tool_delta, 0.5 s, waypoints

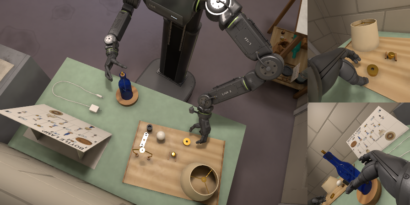R -163 984 580, 68 3 -73, -73 -1 -68, 81, tips 13 -9 104, 18 87 105, 3 88 105, -10 88 102, -24 86 87. L 227 1067 271, -43 87 -25, -50 -1 86, 53, tips 12 -6 104, 20 -72 105, 6 -72 105, -8 -34 55, -18 -33 50. Base. Camera 1126, 2 92 39, 100 -2 0

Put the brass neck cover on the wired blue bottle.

Rt500500501i500500500m500501500r500500500l500500500 L515500550t500500500i500500500m500500500r500500500l500500499 B500500500
